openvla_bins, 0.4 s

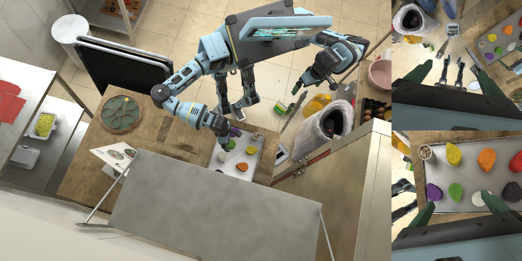R 175 50 1413, 33 38 86, -15 92 -35, 110. L 493 -190 1194, -1 35 94, -93 34 -14, 110. Base. Camera 2247, 1 -35 -94

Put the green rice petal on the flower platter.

143 128 136 130 130 139 255 128 128 128 128 128 128 255 128 128 128
